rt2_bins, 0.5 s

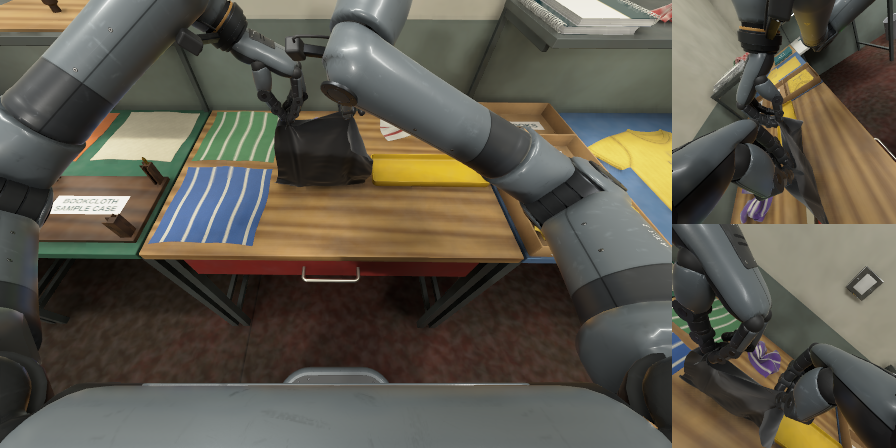R 578 -21 1029, 6 0 -100, 100 1 6, 0, tips 17 43 121, 24 56 124, 6 56 123, -13 52 121. L 573 96 1028, 1 0 -100, -24 97 0, 0, tips 17 -43 122, 24 -57 125, 6 -56 124, -13 -52 121. Base. Head 0 55. Camera 123 0 1305, 57 0 -82, 0 -100 0

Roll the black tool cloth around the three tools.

0 129 128 143 128 122 128 255 128 128 128 128 128 128 128 128 128 128 128 128 128 128 143 128 128 128 255 128 128 128 128 128 128 128 128 128 128 128 128 128 128 128 128 128
